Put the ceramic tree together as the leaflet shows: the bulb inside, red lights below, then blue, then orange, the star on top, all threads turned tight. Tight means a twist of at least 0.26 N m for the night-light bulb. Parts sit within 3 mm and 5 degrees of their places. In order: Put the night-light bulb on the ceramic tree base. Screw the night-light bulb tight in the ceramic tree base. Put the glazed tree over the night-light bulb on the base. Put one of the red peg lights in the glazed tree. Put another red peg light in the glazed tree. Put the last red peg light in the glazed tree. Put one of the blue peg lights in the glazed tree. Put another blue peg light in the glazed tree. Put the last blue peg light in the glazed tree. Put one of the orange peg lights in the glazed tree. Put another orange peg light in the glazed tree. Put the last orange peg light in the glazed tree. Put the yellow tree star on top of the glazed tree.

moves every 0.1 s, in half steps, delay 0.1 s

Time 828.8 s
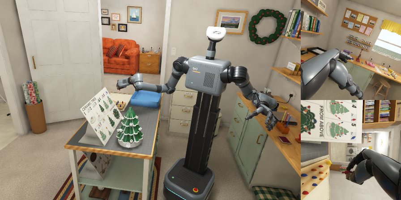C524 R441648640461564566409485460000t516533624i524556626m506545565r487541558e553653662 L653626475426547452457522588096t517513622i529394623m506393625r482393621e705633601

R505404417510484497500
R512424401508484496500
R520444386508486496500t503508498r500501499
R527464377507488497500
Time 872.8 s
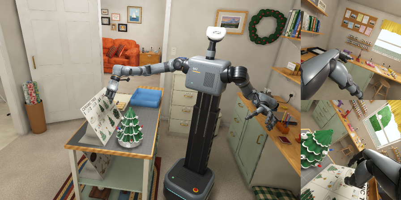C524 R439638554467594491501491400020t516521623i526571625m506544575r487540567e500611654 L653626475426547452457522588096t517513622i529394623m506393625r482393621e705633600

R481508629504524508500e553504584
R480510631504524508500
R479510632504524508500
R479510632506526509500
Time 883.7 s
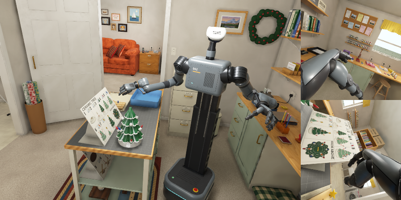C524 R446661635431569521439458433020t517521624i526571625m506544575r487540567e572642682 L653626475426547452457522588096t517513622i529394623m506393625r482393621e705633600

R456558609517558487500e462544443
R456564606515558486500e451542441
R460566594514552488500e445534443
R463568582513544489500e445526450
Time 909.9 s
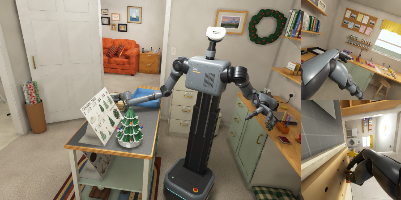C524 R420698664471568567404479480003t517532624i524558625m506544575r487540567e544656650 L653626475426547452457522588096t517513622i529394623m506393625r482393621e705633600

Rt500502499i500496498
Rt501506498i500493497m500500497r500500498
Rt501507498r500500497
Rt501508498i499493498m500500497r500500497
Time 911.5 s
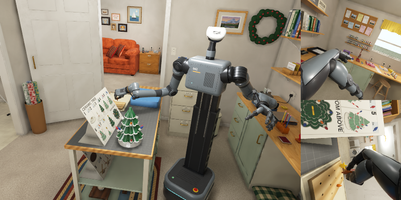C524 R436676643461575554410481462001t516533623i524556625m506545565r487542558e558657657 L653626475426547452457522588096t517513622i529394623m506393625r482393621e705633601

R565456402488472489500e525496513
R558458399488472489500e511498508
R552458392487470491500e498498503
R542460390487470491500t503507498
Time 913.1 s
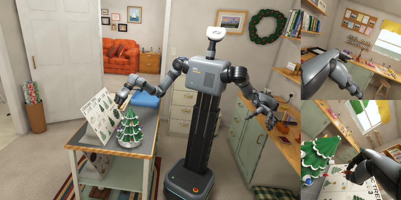C524 R454648545464593488467476409001t516533623i524556625m506545565r487542558e529652635 L653626475426547452457522588096t517513622i529394623m506393625r482393621e705633601

R514530463494492498500
R514524488
hold
hold
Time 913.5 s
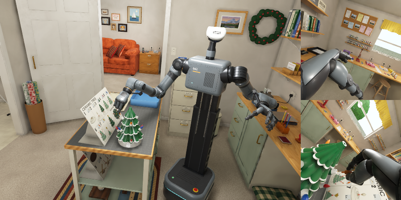C524 R456652538466593484472473408001t516533623i524556625m506545565r487542558e528652630 L653626475426547452457522588096t517513622i529394623m506393625r482393621e705633601

R498502499
hold
R501504498
R506506499498502499500
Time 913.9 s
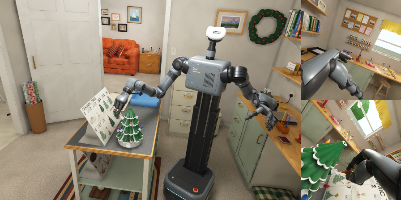C524 R455652538466593483472473408001t516533623i524556625m506545565r487542558e528652630 L653626475426547452457522588096t517513622i529394623m506393625r482393621e705633601

R507510497
R507510497497500500500
R507510497497500500500
R507510497
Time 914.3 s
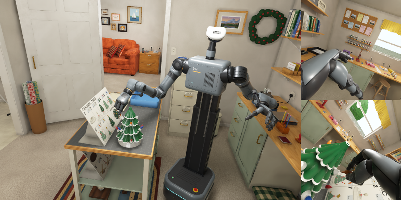C524 R457654537466592482471472409001t516533623i524556625m506545565r487542558e530653631 L653626475426547452457522588096t517513622i529394623m506393625r482393621e705633601

R506510499
R504510498
R505510496
R507510497
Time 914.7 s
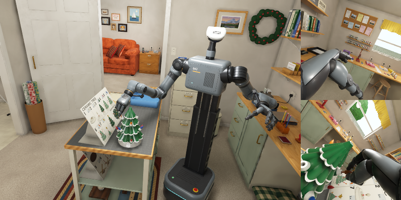C524 R458656537466592482471471409001t516533623i524556625m506545565r487542558e531654631 L653626475426547452457522588096t517513622i529394623m506393625r482393621e705633601

R506510499
R504510498
R504510498
hold
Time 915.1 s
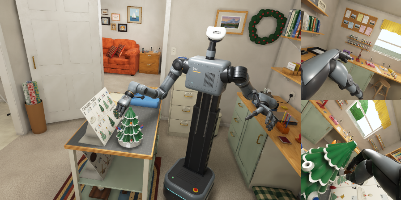C524 R459658536466592482471471409001t516533623i524556625m506545565r487542558e532655631 L653626475426547452457522588096t517513622i529394623m506393625r482393621e705633601

hold
R498500499
hold
hold
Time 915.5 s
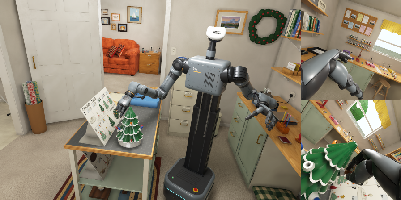C524 R459658536466592482471471409001t516533623i524556625m506545565r487542558e533655631 L653626475426547452457522588096t517513622i529394623m506393625r482393621e705633601

hold
hold
hold
R497500500t502504500i500496499
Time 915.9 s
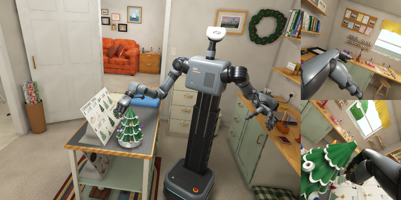C524 R459658536466592482471471409001t516533623i524556625m506545565r487542558e532655631 L653626475426547452457522588096t517513622i529394623m506393625r482393621e705633601

Rt501500500i500499500
Rt500499500i500501500
Rt500499500i500502500
Rt500498500i500503500
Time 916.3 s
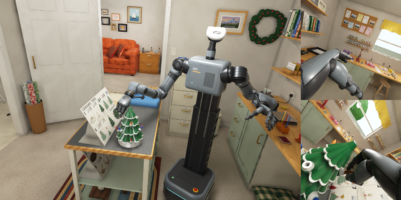C524 R459658536466592482471471409003t516531624i524557626m506545565r487542558e532655631 L653626475426547452457522588096t517513622i529394623m506393625r482393621e705633601

Rt500497500i500503500
Rt500492500i501510500m500499504r500499503
R499496502t500490500i501513500m500500506r500499505
R487476511500502500500t501493500m500499507r500499506
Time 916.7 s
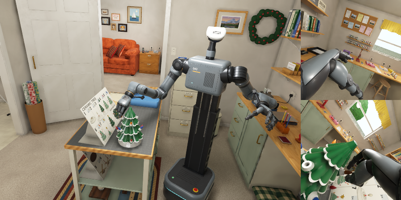C524 R459658536466592482471471409012t516525624i525564626m506544568r487541560e532655631 L653626475426547452457522588096t517513622i529394623m506393625r482393621e705633601

R480456525t501498500m500500505r500499505
R487462559502506504500m500500503
R500482596507512507500m500500502
R515498619509516509500r500500501
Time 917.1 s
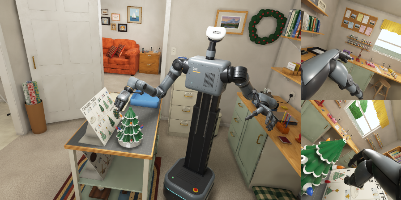C524 R456652545464592484468472409020t517521624i526572626m506544574r487540566e530653634 L653626475426547452457522588096t517513622i529394623m506393625r482393621e705633601

R521506626509516509500
R521514626510516510500
R519518624510516510500e580502574
R511520626510518510500
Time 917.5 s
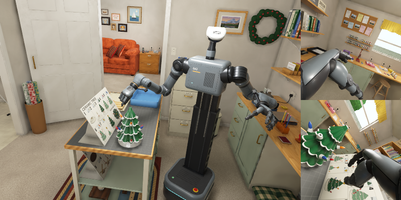C524 R460653572456590495460475412020t517522624i526572626m506544575r487540567e542655652 L653626475426547452457522588096t517513622i529394623m506393625r482393621e705633601

R502522627510518510500
R492524627510518510500
R484524626510518510500
R476528623510518510500
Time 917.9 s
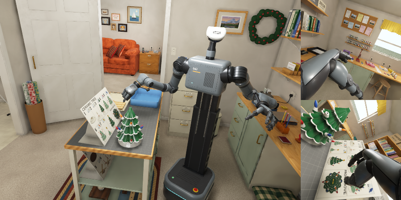C524 R459658600450586507450477416020t517522624i526572626m506544575r487540567e559653665 L653626475426547452457522588096t517513622i529394623m506393625r482393621e705633600

R469530618510516510500
R463532616509516511500
R459532616509516511500
R451532613510518510500
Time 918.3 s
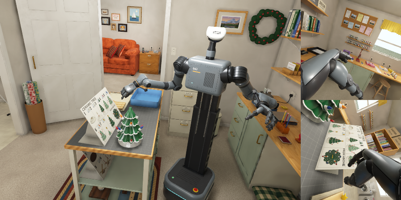C524 R452664625445581519442478422020t517522624i526572626m506544575r487540567e569649673 L653626475426547452457522588096t517513622i529394623m506393625r482393621e705633601

R442534608510518510500
R435536601509516511500e479504495
R429538599507514510500e470506491
R428538596507514510500e459506488
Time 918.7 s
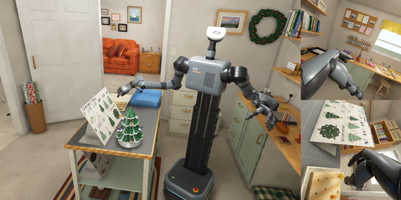C524 R439672649442576531434479428020t517522624i526572626m506544575r487540567e568648674 L653626475426547452457522588096t517513622i529394623m506393625r482393621e705633601

R428538594509516509500e454506489
R434542585509514509500e452508485
R443544572507512507500
R465550546505508506500
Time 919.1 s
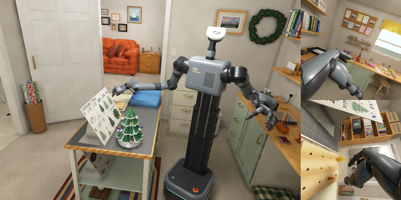C524 R424680669442570541428479434020t517522624i526572626m506544575r487540567e559648673 L653626475426547452457522588096t517513622i529394623m506393625r482393621e705633601

R484548518
R496530502
R500510497
hold
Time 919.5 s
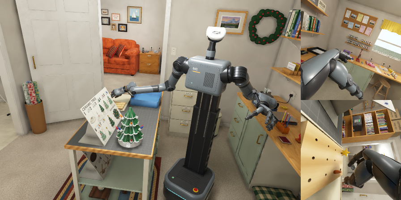C524 R421688674441569543427478435020t517522624i526572626m506544575r487540567e554650669 L653626475426547452457522588096t517513622i529394623m506393625r482393621e705633601

hold
R499516502t500503500i500495500
R499534502t500506500i500492500
R499540502i499492500
